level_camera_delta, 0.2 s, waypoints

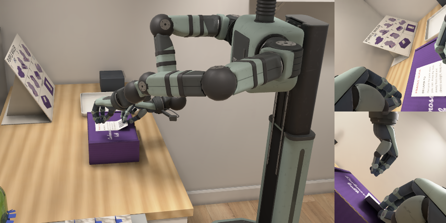R -124 632 1400, -66 70 -27, -69 -71 -15, 0, tips 13 34 104, 19 44 105, 5 44 104, -8 36 48. L -193 595 1321, -25 95 17, 78 31 -54, 0, tips 12 -36 104, 19 -43 105, 3 -42 105, -11 -43 102. Base. Camera 1530, 1 39 92, 100 -3 0

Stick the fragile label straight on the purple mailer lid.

R500499500500500501500t501505499i500498499m500498499r500500500 L497511526501499500500t501498500i500503500m500500500r500500500 B500500500
